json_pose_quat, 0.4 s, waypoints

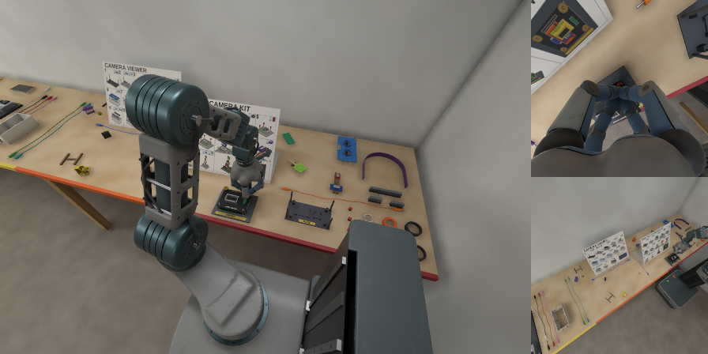R 156 -374 72, 0 0 -100, -19 98 0, 4, tips 0 -12 156, 10 0 156, 0 11 155, -10 0 155. Base. Head -74 50. Camera -39 89 752, 17 -61 -77, -96 -27 0
{"arm": {"position": [0.156, -0.374, 0.072], "rotation": [0.001, 0.095, -0.996, 0.000], "gripper": 0.004, "thumb": [0.000, -0.012, 0.156], "index": [0.010, 0.000, 0.156], "middle": [0.000, 0.011, 0.155], "ring": [-0.010, 0.000, 0.155]}, "base": [0.000, 0.000, 0.000], "head": [-1.299, 0.878]}

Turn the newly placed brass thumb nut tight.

{"arm": {"position": [0.156, -0.374, 0.075], "rotation": [0.001, 0.092, -0.996, 0.000], "gripper": 0.009, "thumb": [0.000, -0.014, 0.157], "index": [0.014, 0.000, 0.157], "middle": [0.000, 0.014, 0.157], "ring": [-0.014, 0.000, 0.157]}}
